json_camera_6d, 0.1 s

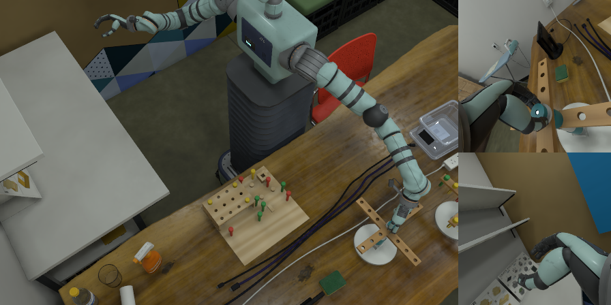R -515 -490 1717, -80 60 -6, -59 -76 28, 42, tips 13 12 104, 18 67 105, 3 67 105. L 617 272 1628, 3 50 87, 40 -80 44, 24, tips 13 -22 104, 18 -57 105, 4 -58 105. Base. Camera 1809, -3 -50 -87
{"right": {"position": [-0.515, -0.490, 1.717], "rotation": [-0.121, -0.258, -0.959, -0.589, -0.758, 0.279], "gripper": 0.042, "thumb": [0.013, 0.012, 0.104], "index": [0.018, 0.067, 0.105], "middle": [0.003, 0.067, 0.105]}, "left": {"position": [0.617, 0.272, 1.628], "rotation": [-0.915, -0.338, 0.221, 0.403, -0.800, 0.444], "gripper": 0.024, "thumb": [0.013, -0.022, 0.104], "index": [0.018, -0.057, 0.105], "middle": [0.004, -0.058, 0.105]}, "base": [0.000, 0.000, 0.000]}

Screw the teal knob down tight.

{"right": {"position": [-0.515, -0.490, 1.718], "rotation": [-0.121, -0.258, -0.958, -0.589, -0.758, 0.279], "gripper": 0.042, "thumb": [0.013, 0.012, 0.104], "index": [0.017, 0.066, 0.105], "middle": [0.003, 0.067, 0.105]}, "left": {"position": [0.617, 0.271, 1.628], "rotation": [-0.929, -0.308, 0.207, 0.370, -0.810, 0.455], "gripper": 0.021, "thumb": [0.013, -0.022, 0.104], "index": [0.018, -0.057, 0.105], "middle": [0.004, -0.058, 0.105]}, "base": [0.000, 0.000, 0.000]}
